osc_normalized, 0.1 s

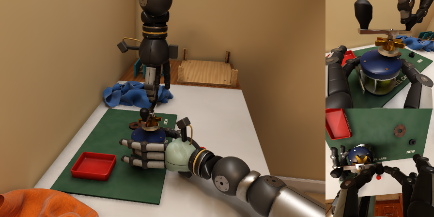R 588 -287 163, 0 1 -100, -7 -100 -1, 14, tips 0 -17 144, 23 77 145, 0 15 145, -23 78 145. L 585 -213 70, 81 -58 -8, -58 -81 0, 80, tips 0 52 145, 23 -77 145, 0 -46 147, -23 -77 145. Base. Camera 486 369 447, 10 -89 -44, -99 -13 3

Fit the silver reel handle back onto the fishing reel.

[-0.007, 0.002, -0.006, 0.000, 0.000, 0.000, 1.00, 0.000, 0.000, 0.000, 0.000, 0.000, 0.000, 0.000, 0.000, 0.000, 0.000, 0.000, 0.000, 0.000, 0.000, 0.000, 0.000, 0.000, 0.000, -0.03, 0.000, 0.000, 0.000, 0.000, 0.000, 0.000, 0.000, 0.000, 0.000, 0.000, 0.000, 0.000, 0.000, 0.000, 0.000]
